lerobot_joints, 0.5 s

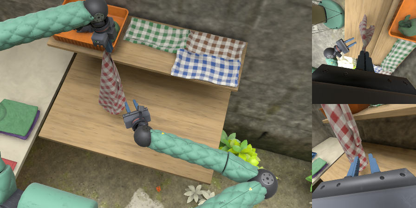R joints 76 48 -82 137 19 -58 70, 668 -7 279, 76 55 -34, 59 -81 0, 27. L joints 139 31 -119 94 136 -83 142, 741 86 562, -1 -14 -99, 100 0 -1, 2. Torso joints 653. Base. Camera -19 -317 1705, 45 12 -89, 28 -96 1
{"right_j1.pos": 76.4, "right_j2.pos": 47.8, "right_j3.pos": -82.3, "right_j4.pos": 137.4, "right_j5.pos": 19.1, "right_j6.pos": -57.5, "right_j7.pos": 69.9, "right_grip.pos": 25, "left_j1.pos": 139.5, "left_j2.pos": 30.7, "left_j3.pos": -118.7, "left_j4.pos": 93.6, "left_j5.pos": 135.6, "left_j6.pos": -83.0, "left_j7.pos": 141.6, "left_grip.pos": 2, "t1.pos": 653.4, "forward.pos": 0.0, "left.pos": 0.0, "turn_left.pos": 0.0}

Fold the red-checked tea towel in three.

{"right_j1.pos": 76.4, "right_j2.pos": 47.8, "right_j3.pos": -82.3, "right_j4.pos": 137.4, "right_j5.pos": 19.1, "right_j6.pos": -57.5, "right_j7.pos": 69.9, "right_grip.pos": 25, "left_j1.pos": 139.5, "left_j2.pos": 30.7, "left_j3.pos": -118.7, "left_j4.pos": 93.6, "left_j5.pos": 135.6, "left_j6.pos": -83.0, "left_j7.pos": 141.7, "left_grip.pos": 1, "t1.pos": 653.4, "forward.pos": 0.0, "left.pos": 0.0, "turn_left.pos": 0.0}
